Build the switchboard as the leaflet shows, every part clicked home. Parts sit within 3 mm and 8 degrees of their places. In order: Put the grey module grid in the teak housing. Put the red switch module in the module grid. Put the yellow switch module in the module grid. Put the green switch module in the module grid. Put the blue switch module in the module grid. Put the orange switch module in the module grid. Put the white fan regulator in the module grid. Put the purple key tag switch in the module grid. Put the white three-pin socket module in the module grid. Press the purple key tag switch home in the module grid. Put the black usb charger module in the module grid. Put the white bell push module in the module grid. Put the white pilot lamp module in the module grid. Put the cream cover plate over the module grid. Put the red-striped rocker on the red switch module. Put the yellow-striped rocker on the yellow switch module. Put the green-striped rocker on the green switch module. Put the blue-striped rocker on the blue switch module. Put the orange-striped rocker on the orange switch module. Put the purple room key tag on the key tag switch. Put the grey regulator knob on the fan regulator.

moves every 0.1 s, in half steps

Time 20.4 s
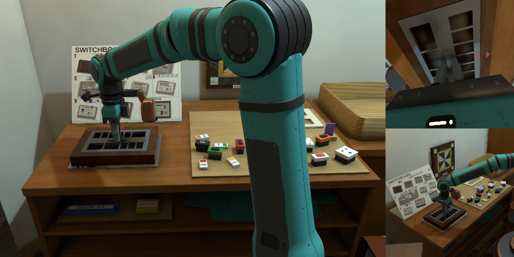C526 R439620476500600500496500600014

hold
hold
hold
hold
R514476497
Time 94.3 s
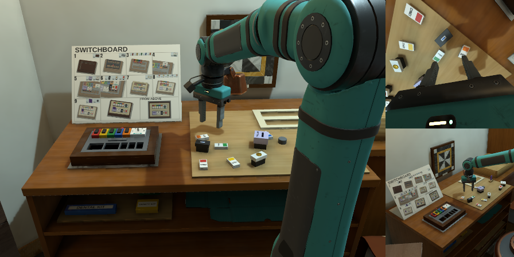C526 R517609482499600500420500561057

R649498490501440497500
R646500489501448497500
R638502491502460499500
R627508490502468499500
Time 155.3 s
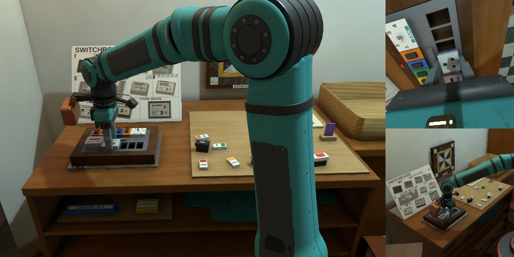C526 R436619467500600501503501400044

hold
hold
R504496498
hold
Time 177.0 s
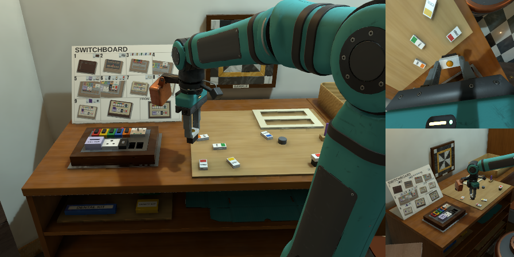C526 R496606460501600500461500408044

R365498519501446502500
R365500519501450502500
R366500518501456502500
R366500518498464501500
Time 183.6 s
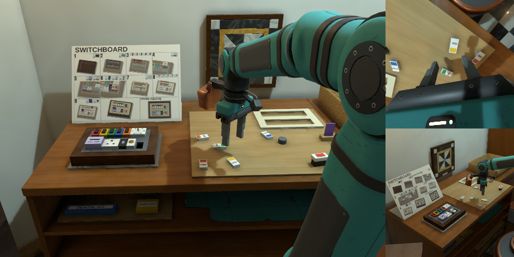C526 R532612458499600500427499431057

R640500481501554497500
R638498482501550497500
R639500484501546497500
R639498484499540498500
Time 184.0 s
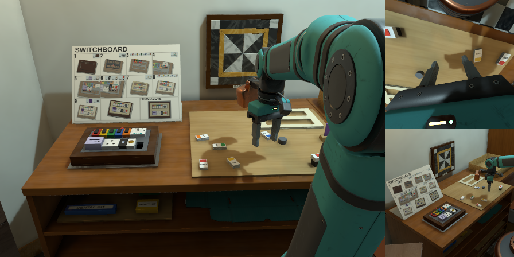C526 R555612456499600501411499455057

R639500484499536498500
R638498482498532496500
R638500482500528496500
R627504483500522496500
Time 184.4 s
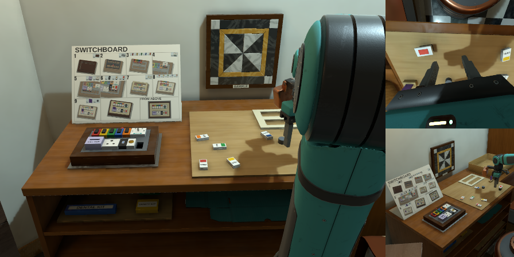C526 R578612453499600500404499472057

R615508485501518497500
R586516487499512498500
R560520493499508498500
R531516494
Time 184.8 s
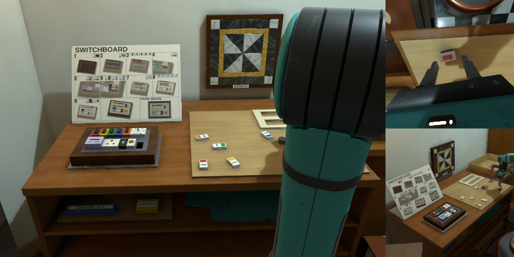C526 R592615451499600500402499479057

hold
R504500498
hold
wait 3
R497500499
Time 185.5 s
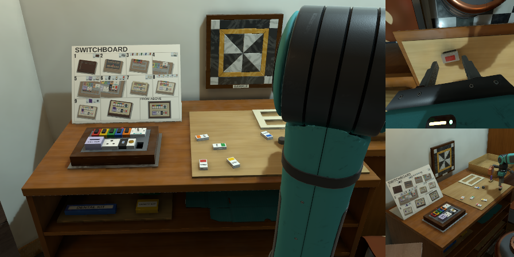C526 R593615451500600500402500479057

hold
hold
R499498498
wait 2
R499512498
R499528498500502500500
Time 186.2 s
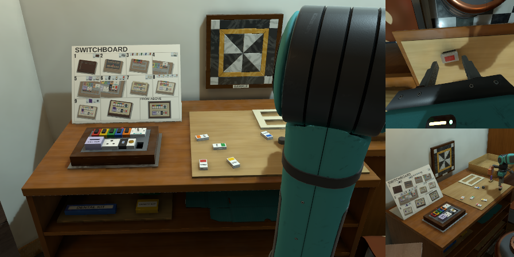C526 R593616451500600500402500479057

R499536498
R499532498
R499518498
hold
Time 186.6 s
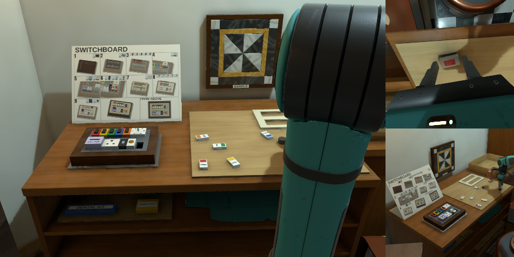C526 R593622451500600500402500480057

hold
R499498498500500500460
R499498498500500500460
R499498498500500500460
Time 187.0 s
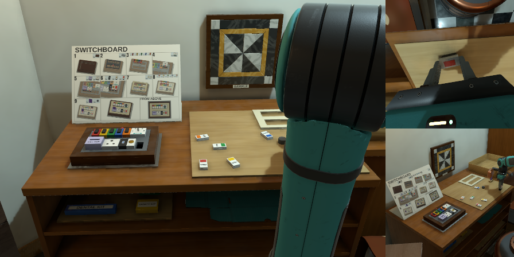C526 R593622451500600500402500480044

R501498497500500500490
R501498497500500500490
R501498497502500499490
R499498498
hold
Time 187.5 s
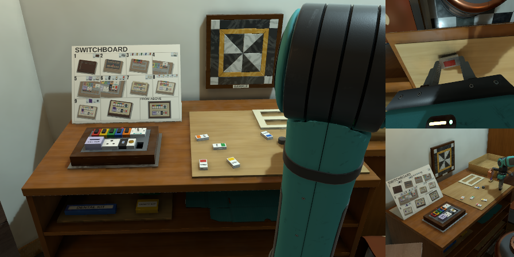C526 R593622451500600500402500480044

hold
hold
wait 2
R495474498500498500500
R484448500500496500500
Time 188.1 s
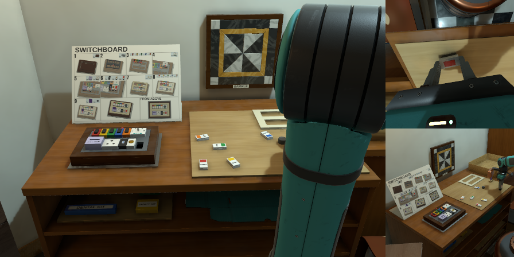C526 R592620451500600500402500480044

R453428505500490500500
R418428508500484500500
R389440513500478500500
R373456514498474501500
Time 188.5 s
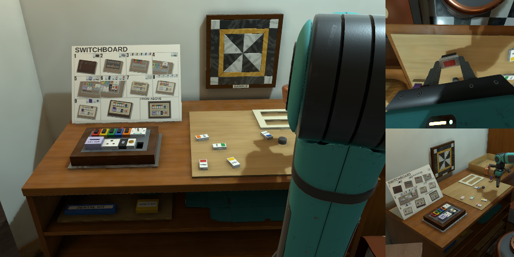C526 R579609453501600500404501471044

R364470514499470503500
R363480515499466503500
R360488515501460502500
R361492516501454502500
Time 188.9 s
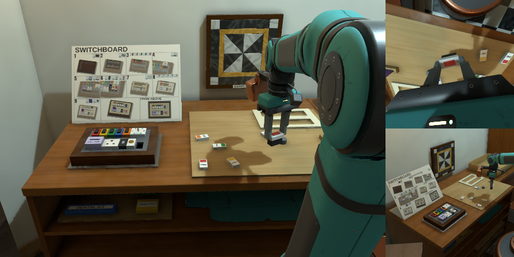C526 R556606456501600500412501452044

R361496516501450502500
R361498516499446503500
R360500515499444503500
R360500515499442503500
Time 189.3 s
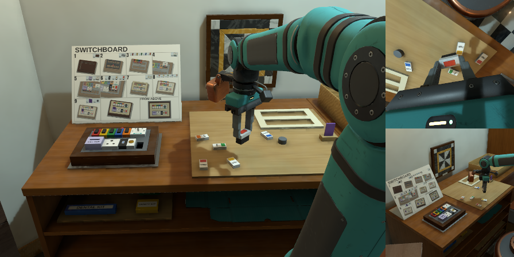C526 R533606458502600500432501427044

R360500515500442504500
R361500516499442503500
R361498516499444503500
R361498516499446503500
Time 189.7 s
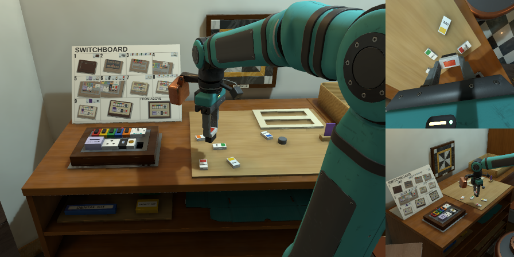C526 R510606461501600500459501409044

R360500515499450503500
R361500516499454503500
R361500516501460502500
R361500516501464502500
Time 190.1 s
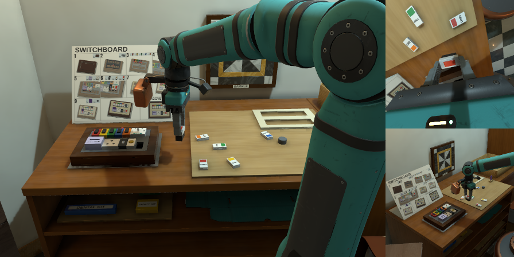C526 R487606464501600500484500401044

R361500516501468502500
R364502514499472503500
R378508514499478503500
R398514512499484503500
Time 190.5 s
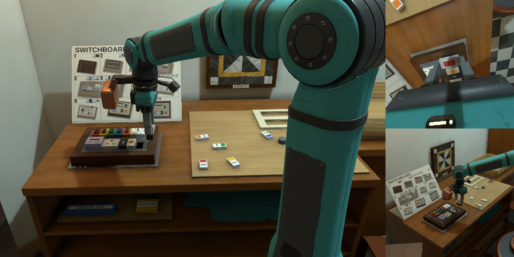C526 R465606466501600500500500400044

R431522508
R461524503500494500500
hold
hold
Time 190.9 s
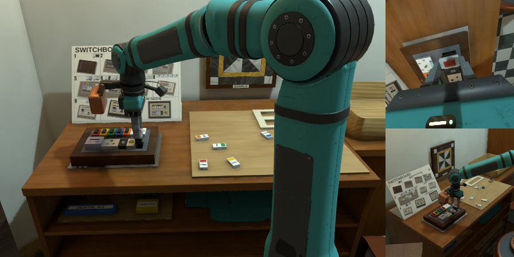C526 R457610467501600500504500400044

R500500500
hold
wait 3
R504496498
hold
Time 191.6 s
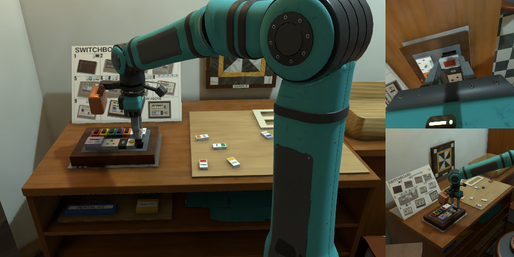C526 R457610467501600500504500400044

hold
R501504497
R501510497
R501514497
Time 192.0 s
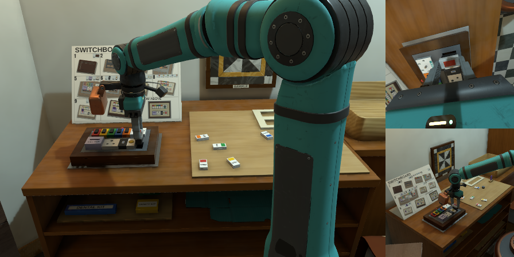C526 R458611467500600500504500400044

R502514499
R502514499
R502516499
R501518497
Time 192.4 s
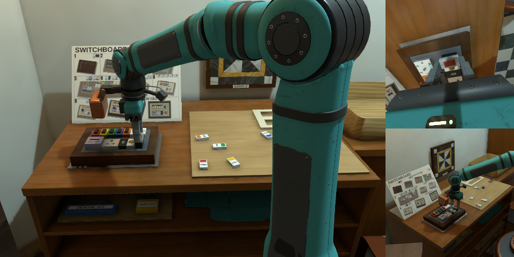C526 R458614467501600500504500400044

R501518497
R501522497
R504522498
R504524498
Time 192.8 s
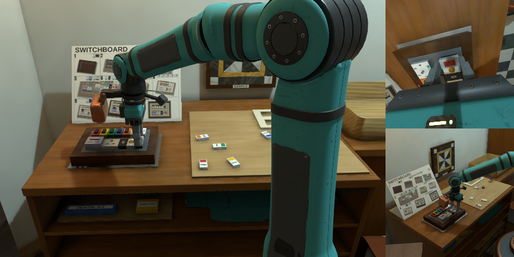C526 R457617467500600500504500400044

R504524498
R502522499
hold
R502506499
R502502499
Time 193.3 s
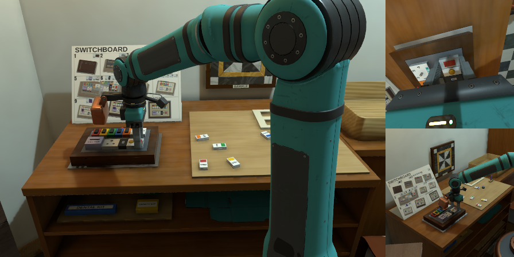C526 R458619467500600500504500400044

hold
R502500499
hold
hold
R503496496
R503492496
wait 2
R502492499500502500510
hold
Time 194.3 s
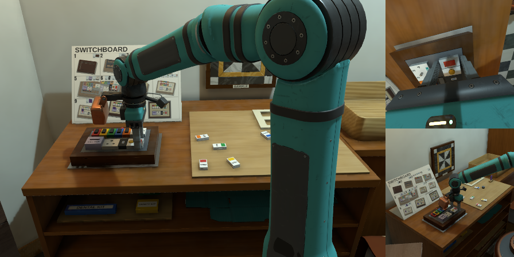C526 R458618467500600500503500400054

hold
R501496497500500500500
R501498497
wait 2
R514476504
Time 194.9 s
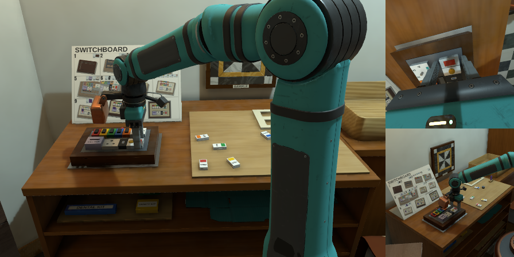C526 R458618467500600500503500400054

R531456511
R564446526
R595456541
R618472554
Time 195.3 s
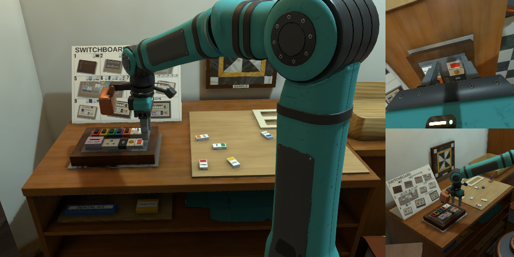C526 R466611471500600500503500400054

R629486557500500500490
R632492558
R632496558
R632496558
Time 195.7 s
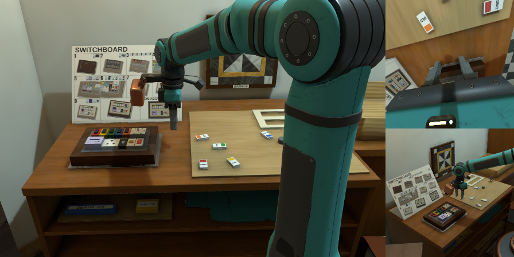C526 R487610481499600500503500400044

R632498558
R633498560
R633498560
R633498560
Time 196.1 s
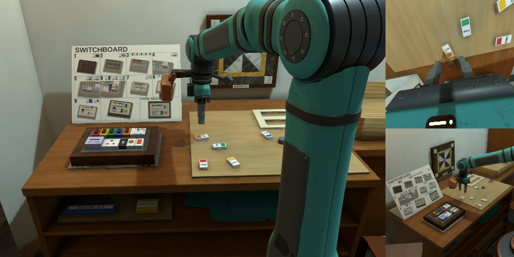C526 R509610491499600499503500400044

R632498558
R632498558
R632500558
R633500560
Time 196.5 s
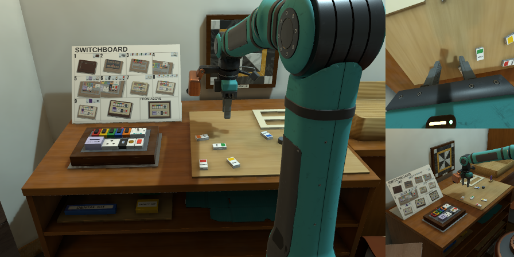C526 R530610501499600500503500400044

R633498560
R633498560501498497500
R631500561
R630502559
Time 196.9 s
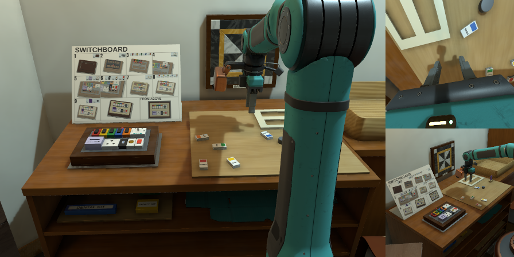C526 R552610512499600500504500400044

R630506559
R632512558
R629520557
R617532552
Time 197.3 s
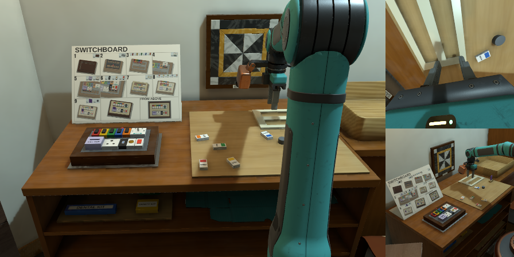C526 R574612522499600500504500400044

R599542544
R569546531
R540544519
R516528509
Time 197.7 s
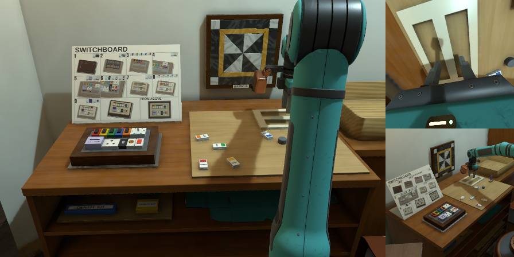C526 R588619528499600500504500400044

hold
hold
R499498498
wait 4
R496498497
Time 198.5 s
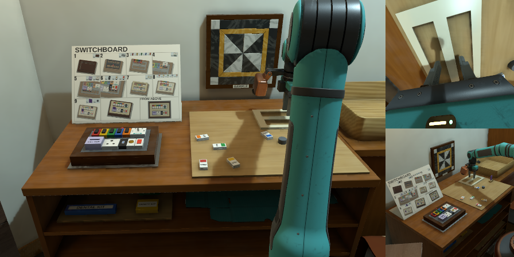C526 R588621529500600500504500400044

hold
hold
hold
hold
R500512500
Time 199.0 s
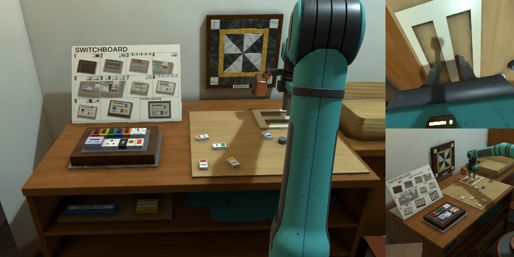C526 R588621529500600500504500400044

R500526500
R500536500
R499532498
R499518498
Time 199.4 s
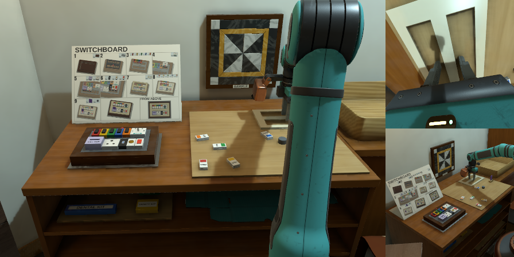C526 R588627529500600500504500400044

hold
hold
R499498498500500500460
R499498498500500500460
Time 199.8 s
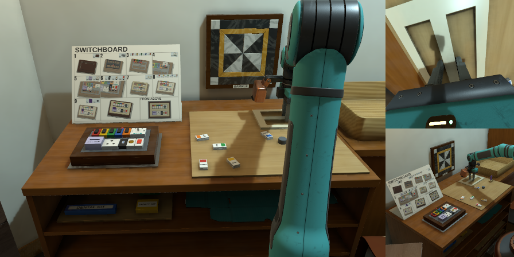C526 R588627529500600500504500400027

R499498498500500500468
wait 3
R496472497
R488444495
R459420484
